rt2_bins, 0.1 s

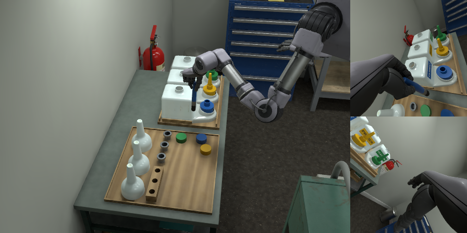R 309 -300 235, 56 -32 -77, 83 26 49, 96, tips 15 -12 123, 26 105 124, 5 106 125, -16 106 122, -40 102 103. L 481 342 293, 2 0 -100, -92 39 -2, 11, tips 14 -31 125, 21 -58 126, 5 -56 125, -12 -43 56, -28 -40 51. Base. Camera -324 1445 1234, 50 -59 -63, -77 -63 -1

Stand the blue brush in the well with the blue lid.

0 128 128 128 128 128 128 0 128 128 128 128 128 128 128 128 128 128 128 128 128 128 128 130 109 127 128 128 118 255 128 128 128 128 128 128 128 128 128 128 128 128 128 128 128 128 128 128
